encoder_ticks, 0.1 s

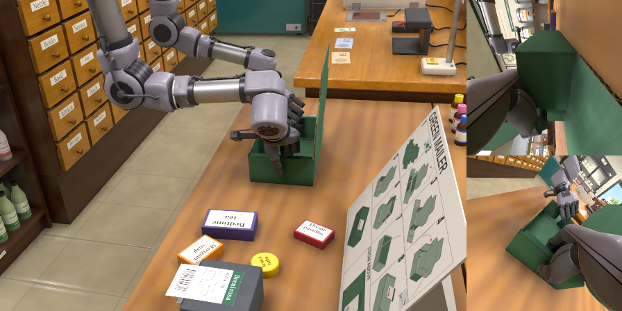R joints 0 -4 95 35 -89 -92, 387 -137 883, 10 4 -99, -1 100 4, 3, tips 13 37 123, 21 56 123, 5 56 122, -12 43 55, -28 40 51. L joints -10 2 86 89 -51 -154, 433 88 882, 83 -26 -49, 9 94 -34, 0, tips 11 -36 109, 21 -48 109, 5 -45 63, -12 -43 55, -28 -40 51. Torso joints 642. Base. Camera 524 -1148 1504, -21 84 -49, 98 20 -6
2046,2006,3124,2451,1030,1006,3,13,37,123,21,56,123,5,56,122,-12,43,55,-28,40,51,1934,2071,3025,3064,1472,295,0,11,-36,109,21,-48,109,5,-45,63,-12,-43,55,-28,-40,51,642,0,0,2048

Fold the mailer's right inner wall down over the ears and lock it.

2039,2009,3094,2451,1052,994,1,14,39,122,21,55,124,5,54,122,-12,43,56,-28,40,50,1932,2070,3025,3067,1470,290,0,18,-62,92,20,-28,92,5,-45,63,-12,-44,55,-28,-40,50,640,0,0,2048
